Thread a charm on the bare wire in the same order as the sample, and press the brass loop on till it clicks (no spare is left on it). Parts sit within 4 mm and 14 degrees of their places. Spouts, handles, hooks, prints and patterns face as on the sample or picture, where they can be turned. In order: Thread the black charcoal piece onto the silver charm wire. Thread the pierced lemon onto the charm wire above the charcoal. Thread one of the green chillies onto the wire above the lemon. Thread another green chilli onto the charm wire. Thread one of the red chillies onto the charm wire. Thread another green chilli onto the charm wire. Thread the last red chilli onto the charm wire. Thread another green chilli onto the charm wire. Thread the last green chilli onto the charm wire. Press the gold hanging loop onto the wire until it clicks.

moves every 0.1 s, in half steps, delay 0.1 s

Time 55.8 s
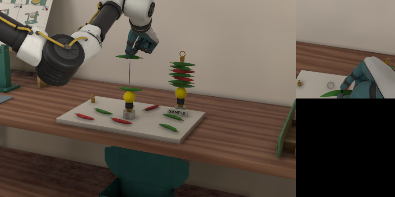C518 R489586625461588527558501581002t515533624i516555626m507544566r490542559l478541554e449569530

R498508500
R496508500
R496508500
R496508500t501506498
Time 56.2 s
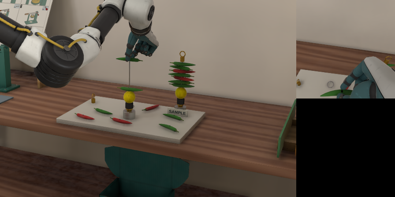C518 R489589625461588527558500581002t515533624i516555626m507544566r490542559l478541554e448570529

R498506500t501507498
Rt501508498i501492498m500500499r500500499l501500499
Rr500500498
Rt500506498i501494498
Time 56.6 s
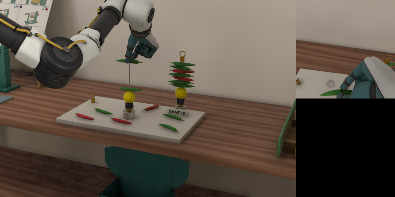C518 R489590625461588527558501581001t516534624i516556626m507544566r490542559l478541553e448570529

Rt500505499r500500499
R496504500m500500501r500500501
R496516500l500500501
R498534500t500507498
